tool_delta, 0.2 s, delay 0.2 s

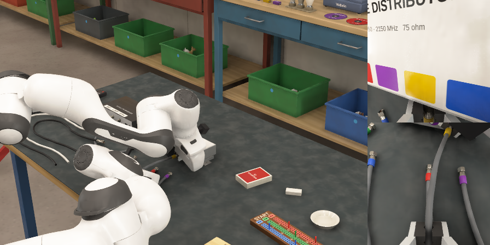R -167 932 1572, 41 60 68, 85 0 -52, 6. L -48 931 1693, -12 88 46, 58 44 -68, 11. Camera 968, -1 44 90, 100 3 0

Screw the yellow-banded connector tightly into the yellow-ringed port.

R500499501500500500497 L500500500500500500513
